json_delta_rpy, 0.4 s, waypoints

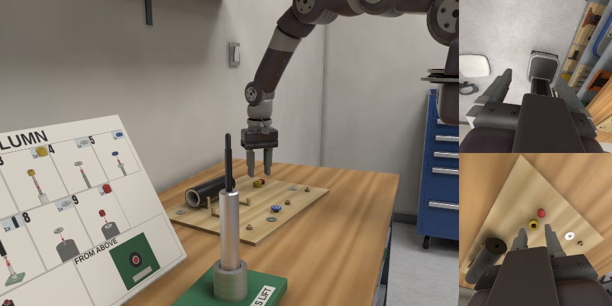R -125 -650 56, -5 -3 -100, -65 76 1, 38. L 381 157 232, 0 0 -100, 0 -100 0, 94. Base. Camera 879 -250 356, -88 -43 -22, -44 90 -2

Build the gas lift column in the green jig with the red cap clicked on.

{"right": {"position": {"x": -0.7, "y": -6.9, "z": -28.1}, "rotation": {"roll": -0.5, "pitch": 0.4, "yaw": -3.9}}, "left": {"position": {"x": -0.1, "y": -0.1, "z": 0.0}}}
